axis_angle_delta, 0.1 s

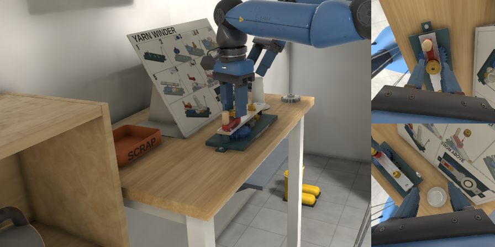R 502 -127 122, 34 45 -83, 81 -59 1, 62. L 455 118 77, -1 0 -100, 92 -38 0, 36. Base. Camera 79 903 357, 52 -79 -33, -85 -53 -8

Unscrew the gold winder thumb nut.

right position: 0.0 0.0 0.0
left position: 0.0 0.0 0.0; rotation: 0.00 -0.02 -1.00 29.5
base: 0.0 0.0 0.0
